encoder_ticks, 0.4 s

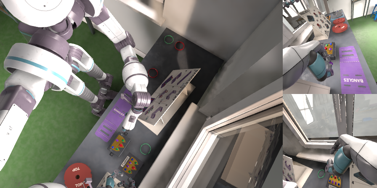R joints -6 126 -43 119 77 36 73, 463 -496 306, 19 68 -71, 97 -26 0, 12, tips 24 35 133, 26 81 135, 9 54 93. L joints 30 8 -54 108 47 -82 -18, 355 -229 82, -24 -1 -97, -8 100 1, 0, tips 24 -43 133, 27 -69 136, 9 -55 85. Torso joints 548. Camera 513 -391 1420, -9 26 -96, 96 29 -1
1976,3483,1553,3397,2929,2463,2882,12,24,35,133,26,81,135,9,54,93,2394,2139,1432,3272,2583,1114,1847,0,24,-43,133,27,-69,136,9,-55,85,548

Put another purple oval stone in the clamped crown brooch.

1976,3484,1553,3397,2929,2463,2883,12,24,36,133,26,81,136,9,54,93,2437,2030,1373,3148,2559,1148,1848,0,24,-45,132,28,-67,134,9,-55,84,548
